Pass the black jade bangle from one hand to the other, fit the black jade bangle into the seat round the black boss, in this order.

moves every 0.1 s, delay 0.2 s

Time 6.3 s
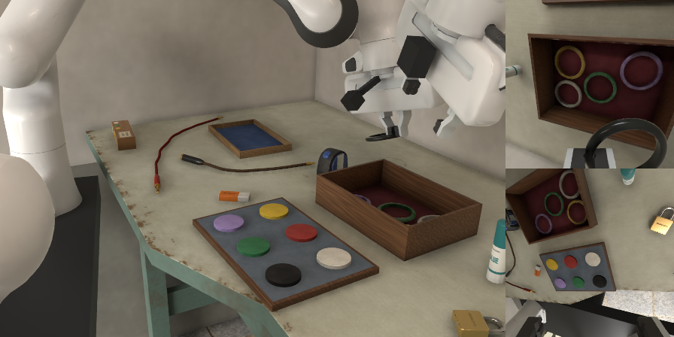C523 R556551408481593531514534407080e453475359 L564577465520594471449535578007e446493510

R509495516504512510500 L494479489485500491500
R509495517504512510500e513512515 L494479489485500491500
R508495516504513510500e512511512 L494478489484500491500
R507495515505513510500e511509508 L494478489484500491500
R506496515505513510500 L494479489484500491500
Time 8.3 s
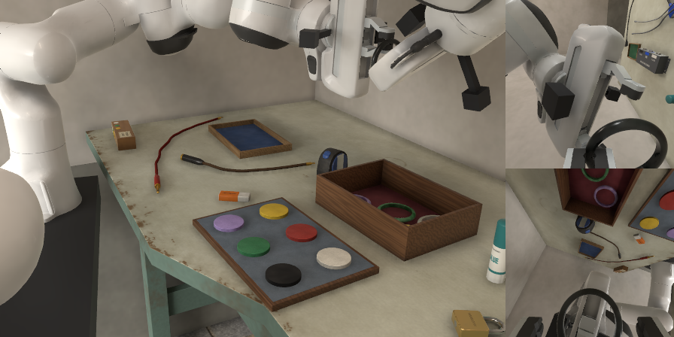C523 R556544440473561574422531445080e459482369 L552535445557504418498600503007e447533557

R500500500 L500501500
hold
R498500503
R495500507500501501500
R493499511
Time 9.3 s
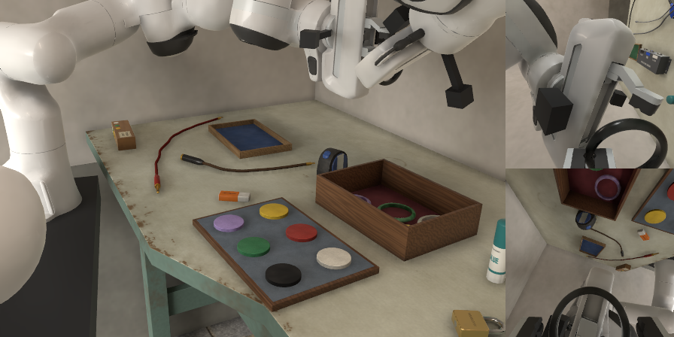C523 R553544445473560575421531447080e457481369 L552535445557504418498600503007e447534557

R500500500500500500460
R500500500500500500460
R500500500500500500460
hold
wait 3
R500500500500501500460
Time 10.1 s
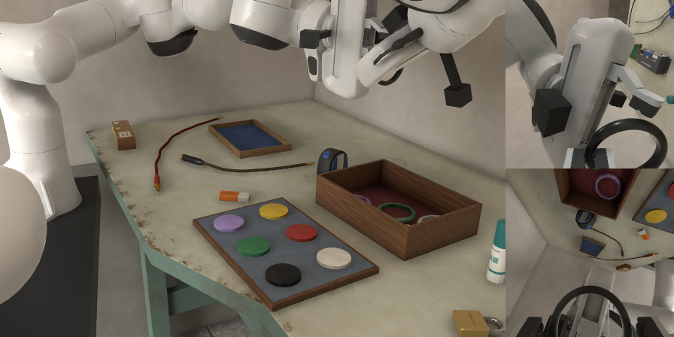C523 R553544445473560575421531447077e457481369 L552535445557504418498600503007e447534557

R500500500500501500490
R500500500500500500490
R501500500500500500490
hold
hold
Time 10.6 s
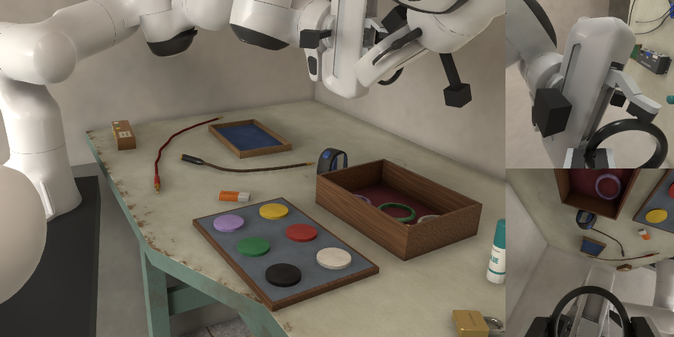C523 R553544445474560575421531447068e457481369 L552535445557504418498600503007e447534557

R500500500
hold
hold
L500500500500500500517
hold
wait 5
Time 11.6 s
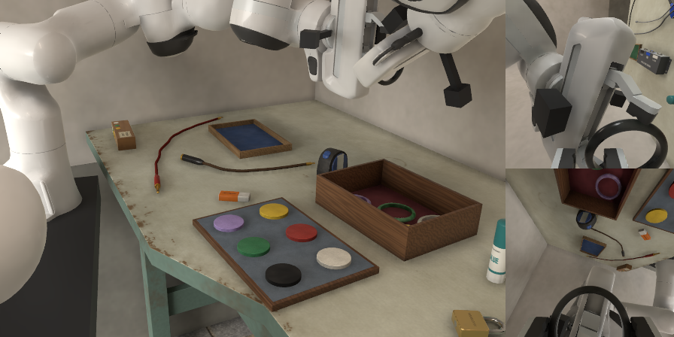C523 R553544445474560575421531448068e457481368 L552535445557504418498600503024e447534557

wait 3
R501501496499500499500 L497500504
R503503490498500499500 L492500512501500500500
R499509485494500497500 L487499521504500502500
R490518484489501494500 L482499527509500506500
R481522485486501491500e480489490 L480499528513500509500
R479524485484501491500 L484500524515501510500
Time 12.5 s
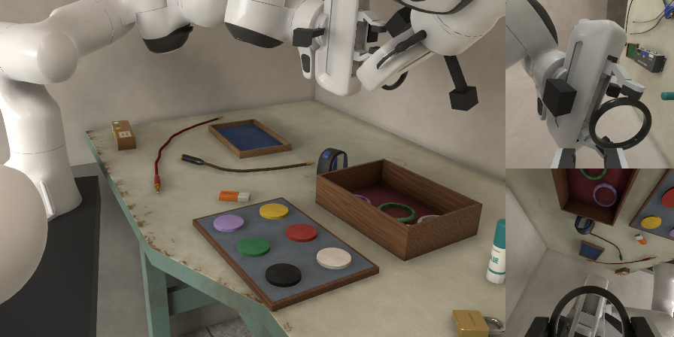C523 R553548440476566571422531446068e454479366 L548535451557508418495600507024e438524563

R481525485483501491500 L487500519516501511500
R481524485483501491500 L488500518517500511500
R480524486483501490500 L488499518517500511500
R481524486483501490500e488493486 L489499518516501511500
R480524485483501491500e489495489 L489499516516501510500
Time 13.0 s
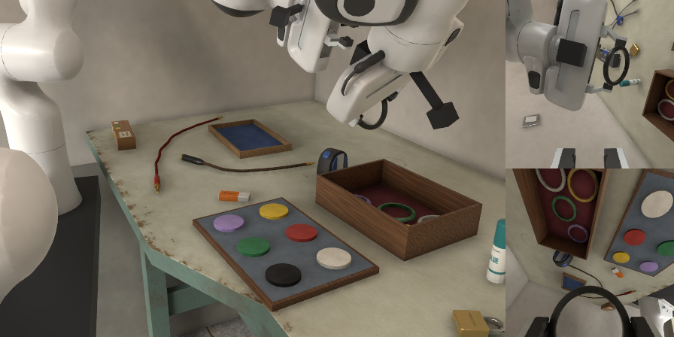C523 R542560432491586550425527439068e446473358 L540535463553541426476591534024e415485547

R480524485483501491500e488496494 L490499516516501510500
R480525485483501491500e481500505 L492500513513500509500
R480524486484501491500e472504518 L494500510509500506500
R480523486484501490500e465508527 L496500507505501503500
R481523484483501490500
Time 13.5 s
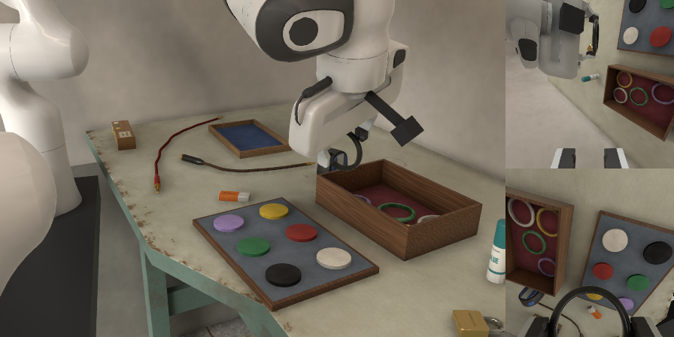C523 R532574423507597522428520433068e437472358 L534535471542568440460573556024e403473528

R481523484483501491500
R481523485484501491500
R481523485484501491500
R481523486484500491500
R484524487484501491500
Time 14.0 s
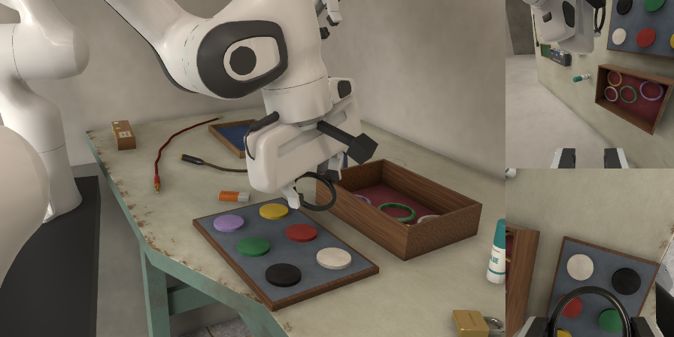C523 R521586414525596492430513430068e416481373 L533535472540571442460571558024e403472527

R487525488484501491500
R490526491484501492500
R494527494485501492500e478539527
R497523497488500493500e483536522
R498517498492500496500e490525514
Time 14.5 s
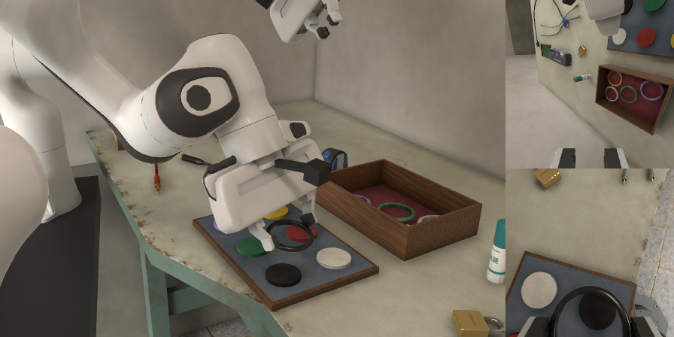C523 R514600408541584464430504429068e401500387 L533535472540571442460571558024e403472527

R500509499496500498500
R500503500
hold
R500500500
hold
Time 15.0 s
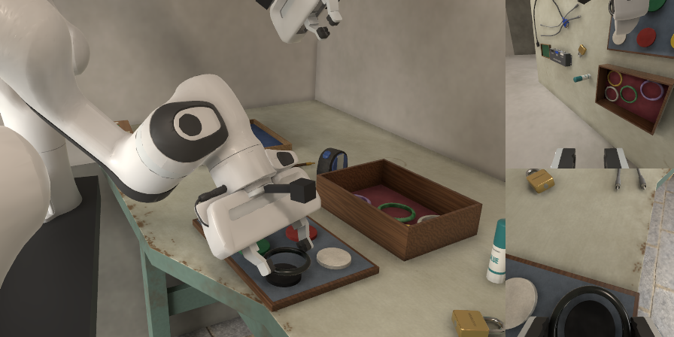C523 R514607407546577455430500429068e398507391 L533535472540571442460571558024e403472527

R500502501
R498506503
R498509503
R499510502
R499509501
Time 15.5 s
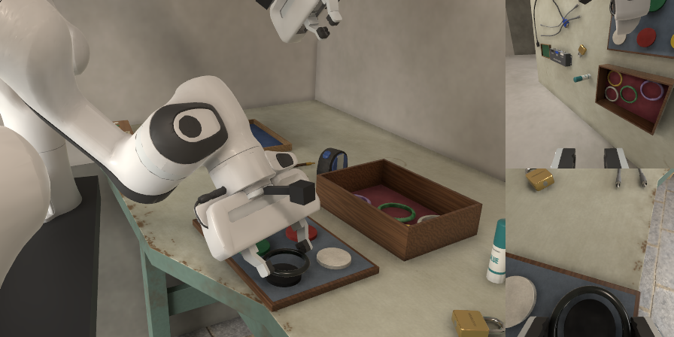C523 R513609408546577455430500429068e398508392 L533535472540571442460571558024e403472527

R499507501
R500505500
R500503500
R500502500
hold
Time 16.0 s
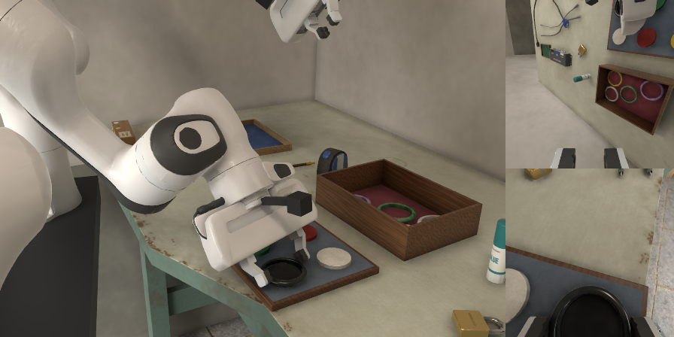C523 R513613408546577455430500429068e399510394 L533535472540571442460571558024e403472527

R500501500
hold
hold
R500501500500500500512
R500500500
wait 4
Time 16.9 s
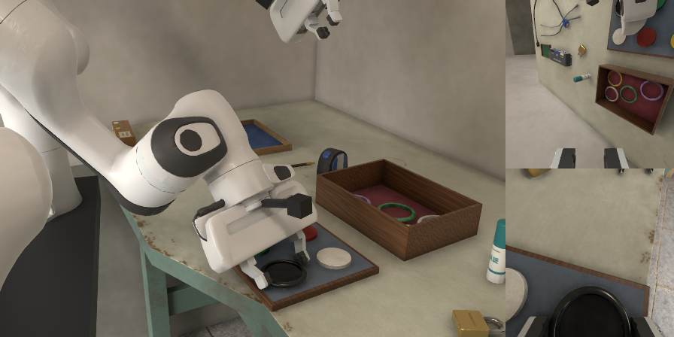C523 R513613409546577455430500429072e399510394 L533535472540571442460571558024e403472527

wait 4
R500499500
R500496500
R497489503
R493480508
R487473513e483492485
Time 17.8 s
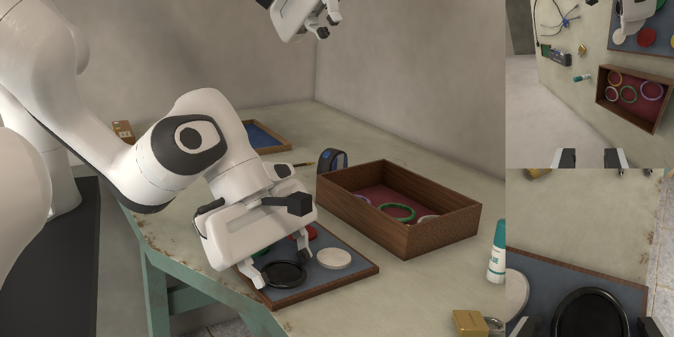C523 R512611409546577455430500429080e399508393 L533535472540571442460571558024e403472527

R483469517e480493482
R484473517
R489481512
R494490507
R497496503
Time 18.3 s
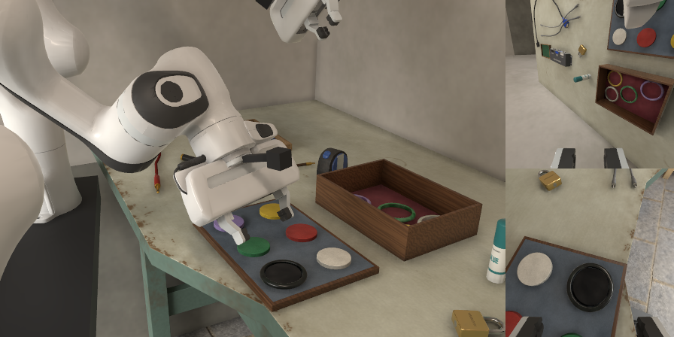C523 R505597416546577455430500429080e391504384 L534535472540571442460571558024e403472527

hold
hold
hold
hold
hold
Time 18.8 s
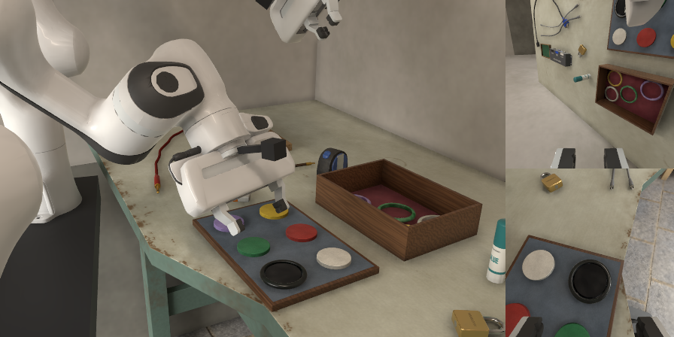C523 R504596417546577455430500429080e390504384 L533535472540571442460571558024e403472527

hold
hold
hold
hold
hold
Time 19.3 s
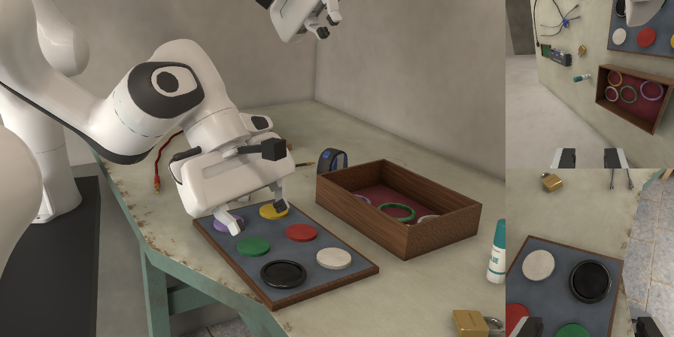C523 R504596417546577455430500429080e390504384 L533535472540571442460571558024e403472527

done
